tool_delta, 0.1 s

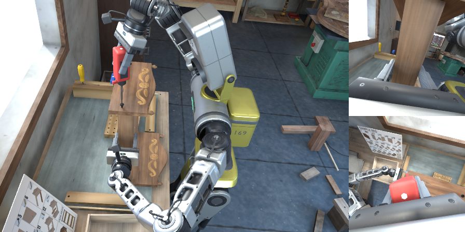R -112 549 823, -31 93 -19, -50 1 86, 42. L -90 869 825, -1 0 100, 100 0 1, 60. Base. Camera 1166, 7 67 74, 99 -11 0

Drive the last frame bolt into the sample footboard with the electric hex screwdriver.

R498499505500500500490 L500500500499500500490 B500500500
